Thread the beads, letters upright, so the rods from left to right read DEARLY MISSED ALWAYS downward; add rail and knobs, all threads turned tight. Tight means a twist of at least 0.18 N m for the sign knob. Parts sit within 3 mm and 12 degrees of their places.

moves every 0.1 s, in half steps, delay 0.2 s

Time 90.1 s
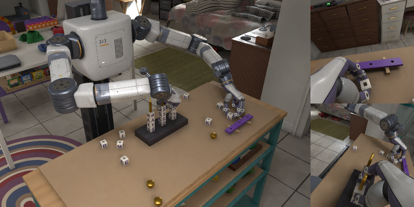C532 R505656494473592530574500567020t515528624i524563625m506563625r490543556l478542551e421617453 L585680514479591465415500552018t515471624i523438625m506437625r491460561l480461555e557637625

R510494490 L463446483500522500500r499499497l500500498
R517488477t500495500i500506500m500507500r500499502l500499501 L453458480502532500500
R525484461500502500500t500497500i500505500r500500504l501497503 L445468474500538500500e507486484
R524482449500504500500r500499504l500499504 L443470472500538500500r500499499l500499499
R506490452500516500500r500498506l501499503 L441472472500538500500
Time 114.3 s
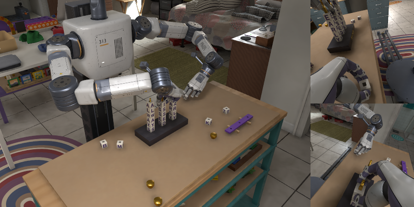C532 R505650494472591530572499569025t514526624i524566625m507565626r490543556l478542551e423615453 L538681560465591521551500586018t515470624i524437626m507436625r490460563l479460557e552626647

Rl500499503 L500498500
Rr500500504l500500502 L500486500r500499497l500500498
R502500498r500500502 L500468498
R508494490r500500502l501500502 L497442484500502500500r500499498l500499498
R517490479t500498500i500502501m500502500 L495422466500506500500
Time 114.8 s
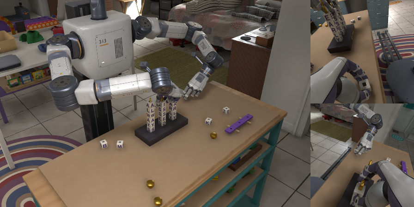C532 R505650494472591530572499569032t515524624i524570625m507570626r490541563l478540556e423615453 L538680560465591521551500586018t515470624i524437626m506436625r490460559l479460554e552626647

R527484461r500500502l500500502 L492416440500508500500
R524488445500504500500i500502500l500500502 L489424422500512500500r500499499l500499499
R500502436500516500500 L487430414500512500500
R468522435500528500500e435504478 L485430413500512502500
R442536434500536500500 L483428413500512500500r499499499
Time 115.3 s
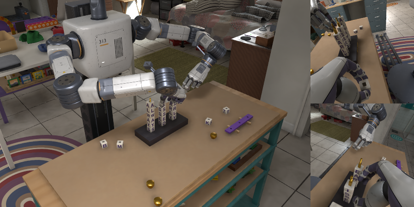C532 R510647487473591530573499569035t515522624i524572626m507572626r490541566l478540559e427614454 L537662549467592523556500583018t515470624i524437626m506436625r490459557l478459552e557628636

R430540435500538500500 L483428411500514500500
R424540443500538500500 L485430413500512500500e510478382
R420538453500536500500 L485432413500512500500e504468386
R415536463500536500500 L479436411500514500500
R413534471500538502500 L469444409500514500500
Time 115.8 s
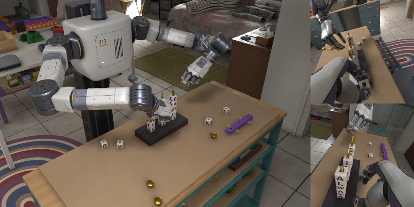C532 R497655470483591537590499544035t515522624i524572625m507572626r490541566l478540559e404617449 L533644527469591526565500576018t515470624i524437626m506436625r489458556l478459551e561629606

R407532475500538502500 L461456409500512500500
R405532480500536500500e381488524 L457470418500510500500
R407530483500534500500e385486532 L464486437500508500500
R413528485500534500500 L472494459498506498500
R436520488500526500500 L487500482
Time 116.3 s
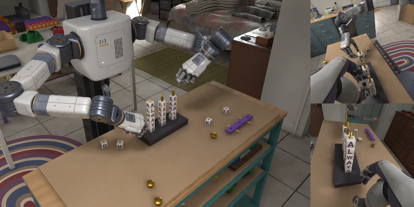C532 R474664463495591541599500513035t515522624i524572625m507572626r490541566l478540559e372618452 L525631504472591530573500568018t515470624i524437626m506436625r489458556l478459551e557621578

R458514494500516500500
R482506497500506502500
hold
L500500500
hold
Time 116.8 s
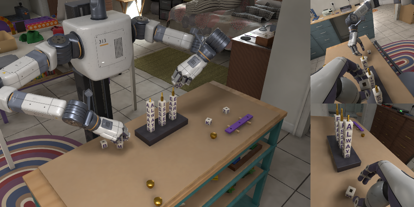C532 R460669460503591541600500493035t515522624i524572625m507572626r490541566l478540559e355616459 L522630498473592530575500566018t515470624i524437626m506436625r489458556l478459551e555620571

hold
hold
R502510504 L490504510500498502500
R504520510 L481508523500496502500
R507534516500502500500 L477514529500494500500
R507540520 L481520525500494500500
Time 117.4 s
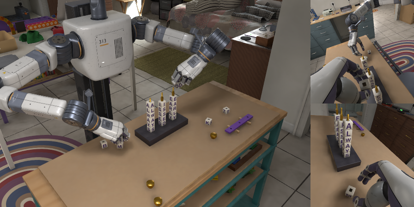C532 R460669460503591541600500493035t515522624i524572625m507572626r490541566l478540559e355616459 L521630499473591530575500567018t515470624i524437626m506436625r489458556l478459551e555620572

R505540520 L487528515
R503534514t500506500i500495500m500494500 L494532504
R502528510 L500534500
R500524510m500494500 L500534500
Rt500505500i500495500m500494500 L500532500
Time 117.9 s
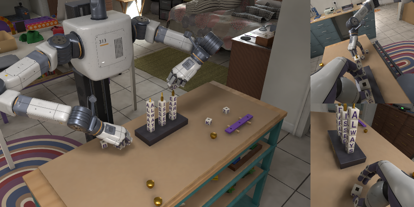C532 R461678464503591541600500492034t515523624i524571625m507571626r490541566l478540559e356618458 L517636504472591529572500569018t515470624i524437626m506436625r489458556l478459551e557626578

R500504502t500504500m500494500 L500530500t502483495i499510497m500507498
Rt500502500i500495500m500497500 L500518500t501494498i500503499m500502499
Ri500499500m499498499 Lt500501500i500499500m500499500
Rt501510497i499497499m499495497r500500499l500500499 L500500500t500503500i500497500m500497500
Rt501519494i499493498m499491496r500500497l500500497 Lt500505500i499495500m500495500
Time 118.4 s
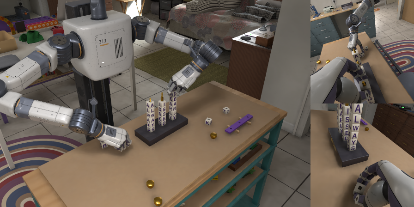C532 R461681466503591541600500492021t515528625i524565626m507564626r490541566l478540559e357620458 L517643504472591529572500569019t515471624i524437626m506436625r489458556l478459551e556630580

Rt502523492i498490497m500489495l501500497 Lt500505500i500493500m500494500r500500503l500501501
Rr500500497 Lt500503500i500495500m500497500r500501504l501502505
Rm499488496r500500497l501501498 Li500498500r501502507l501501504
Rl500500498 Lr500501504l501501503
Rr500500497l500500498 Lr500500504l500500502
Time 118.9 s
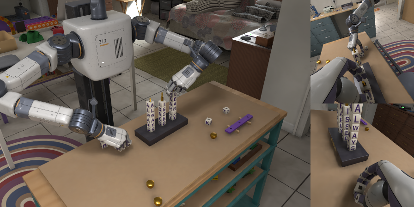C532 R461681466503591541600500492019t516530624i523564625m507563625r490541563l479540557e357620458 L517643504472591529572500569032t515477624i524430626m506430625r490458558l478460553e556630580

R500498500i499489497m500488495r499500497l500500498 L502500498t500499500r500500502
R500488500 L510496490r500500502l500500502
R502472500t501521493r500501497l500501498 L519490479t500502500i500498500m500497500r500500502e499480484
R514450499500496500500 L535484467500498500500r500500502l501500502
R532430501500490500500 L549482460500496498500m500498500
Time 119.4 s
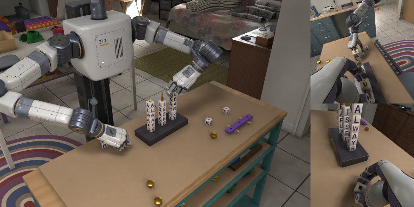C532 R461680466503591541600500492019t516530624i524564625m507563626r490541559l479540554e356619458 L518643503471591529572500569031t515476624i523430626m506430625r490459564l478460557e556629579

R558430502500480500500r500501498l500501498e559492472 L553494470500484496500r500501501
R580436503500470500500e593494463 L554506486500472492500l500500501
R590444505500466500500e609498464 L556518500500466490500
R592444507500466500500e619494470 L556522504500464488500
R589444513500466500500 L554524504500464488500
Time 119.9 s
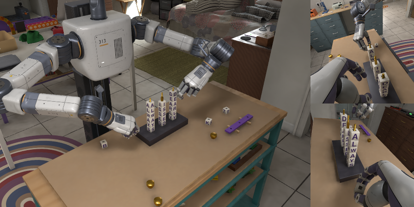C532 R471665466498591541600500505019t515530624i524564625m507563626r490542556l478542551e368617453 L529641496471592526564498577035t515479624i523428626m506428625r490460566l479461559e556624576

R585440519500466500500 L554522504500464488500
R579438531500466498500 L554522506500464488500
R574436541500464498500 L554524506498464488500
R564434554498464500500 L554524506498464488500
R558434562498466500500e599464516 L554522506500464488500e505504522
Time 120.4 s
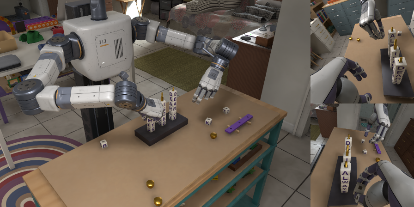C532 R494650470486591538594500535019t515530624i524564625m507563626r490542556l478542551e398615448 L543647496474595517536493593036t515479624i523428626m506428625r490460566l478461559e560625587

R548440562500470500500e587464519 L554522504500464488500e505498532
R542444558500472500500e579468523 L552524504500464488500e507492532
R530460543500480500500e559482518 L552524504500464490500
R519474527500486500500e539486515 L554522504500464490500
R508490512e518494507 L554522504500464488500
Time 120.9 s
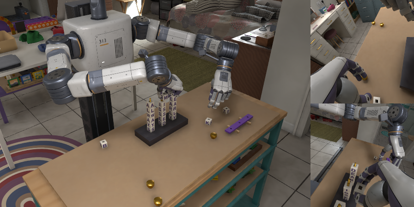C532 R507634485475591532579500561019t515530624i524564625m507563626r490542556l478542551e422607453 L558653497479597509504492600036t515479624i523428626m506428625r490460566l478461559e562625596

Re504496502 L550524504500464488500
L552520502500464488500
L554524504500464488500
L554526504500464488500
L554522504500464488500
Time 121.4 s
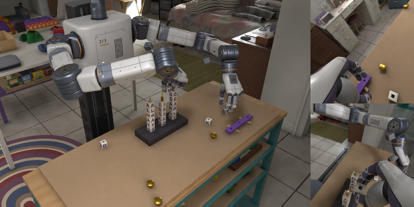C532 R510630488473592530575500566019t515530624i524564625m507563626r490542556l478542551e427604455 L572659498487599503471493595036t515479624i523428626m506428625r490460566l478461559e562625600

L554524502500464488500
L550524502500466488500t500502500i500498500m500498500
L542520502500472490500
L532514503500478492500
L518508501
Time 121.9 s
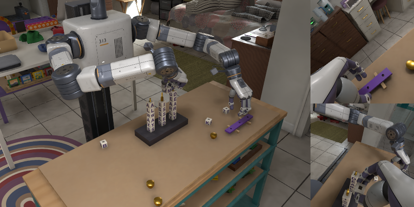C532 R510630488473591530575500566019t515530624i524564625m507563626r490542556l478542551e427605454 L586665499496600500442498581036t515479624i523428626m506427625r490460566l478461559e562626601

hold
hold
hold
R490502510502498500500t501525491i498487496m499486494r499501500 L500508498
R481506521t501527490i498487495m499485493 L500520498
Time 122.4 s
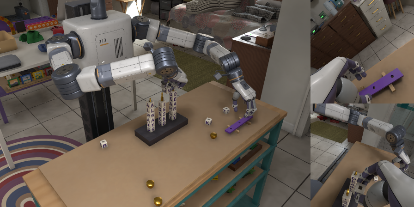C532 R510630488473591530575500566019t515530624i524564625m507563626r490542556l478542551e427605454 L591667499500600500434500575039t514480624i523426626m506426625r490460566l478461559e561627600

R475514527500498498500 L498536496
R479520525500498498500t502527490i498487495 L498544496500498500500
R487526515 L498546496
R496530504 L500538498t501494500i500506500m500505500
R500534500 L500532500
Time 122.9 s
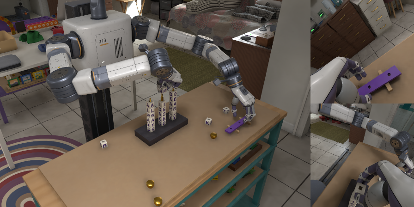C532 R505633493474592530574499567018t514530624i524563625m507563626r490543556l478542551e423607453 L590675498500600500434500575039t514480624i523426626m506426625r490460566l478461559e561630599

R500534500 L502522500i500507500m500505500
R500532500 L500512500t500496500i500507500m500505500
R500530500t502521493i499491497m498489495 L500504500t500496500i500507500m500505500
R500518500t501507498i500497499m499496498 Lt500496500i500507499m500505500
Rt500499500i500501500m500501500 Lt500501500i500501499m500505500
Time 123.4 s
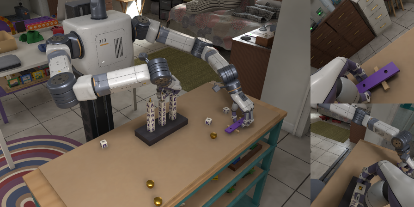C532 R505642494474591531574499567018t514530624i524563625m507563626r490543556l478542551e422612453 L591681498500600500434500575025t515474624i524435626m506432625r490460566l478461559e560633599

Rt500497500i500503500m501503500 Lm500505500
R500500500t500495500i500505500m501505500 Lt500492498i499505499m500502499
Rt500495500i500507500m500507500r500498504l500498504 Lt502479494i499511497m500506497r500500497l501500498
Ri500503500m499505500r500499504l500499503 Lt503470490i498515496m499510495
Rt501499500m499502499r500498507l501498506 Lt503470489i498516494m499512494r500500497l501500497
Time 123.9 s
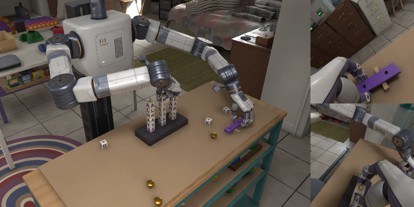C532 R505643494474591531574499567027t514525624i524567625m507567626r490543556l478542551e422613453 L591681498500600500434500575022t515475625i524437626m506437626r490460566l478461559e560633599

Rl501499503 Lr500500497
Rm500499500r500500504l500500502 Li497516494r500500497l501500498
R502500498r500500502l500500502 L500498500r500500497l500500498
R508496492r500500502 L500486500r500500497l500500498
R517490479t500498500i500503500m500502500r500500502e514484503 L496468498
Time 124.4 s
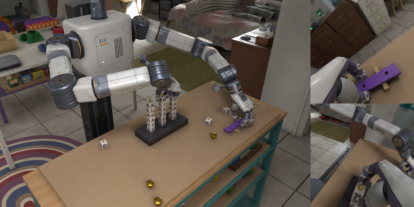C532 R505643494474591531574499567031t515523624i524569625m507570625r490541563l478540556e422613453 L591681498500600500434500575020t514472624i524438625m506437625r490460561l479460556e560633599

R528484459r500500502l501500502 L480444497r500499497l500499498e508476502
R532484441498500498500 L458430496e508470502
R515498425494504496500 L432428491e506470496
R491520414490508492500 L408444489502500500500r500499499l500499498
R477532407486510491500 L397450488
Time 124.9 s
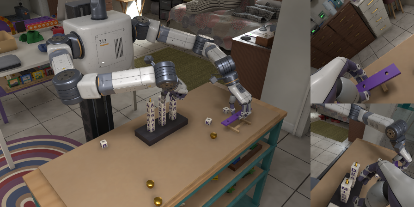C532 R511641484474592530574499567035t515522624i524572625m507572625r490541566l479539559e427610454 L585669498500600499434501575020t514472624i524438626m506437625r490460558l478459553e561629599

R470536405486510491500 L395450486
R470536405486510493500 L397450488t504471489m500511495r499499499
R471538407486512493500 L398452490
R473538407486512491500 L398454490e494482454
R471538407486510491500 L397452488t505471490r500498499e492478448
